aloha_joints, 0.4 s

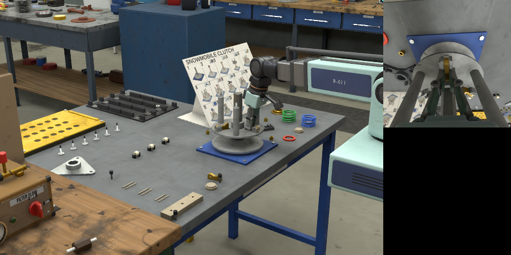R joints 18 84 47 50 4 -72 -18, 625 -173 107, 21 -1 -98, 1 100 -1, 8. Torso joints 701. Base. Camera -334 1342 795, 59 -72 -36, -78 -62 -2
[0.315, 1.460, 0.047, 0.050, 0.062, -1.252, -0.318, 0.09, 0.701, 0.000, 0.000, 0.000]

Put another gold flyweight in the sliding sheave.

[0.315, 1.458, 0.047, 0.050, 0.062, -1.251, -0.318, 0.24, 0.701, 0.000, 0.000, 0.000]
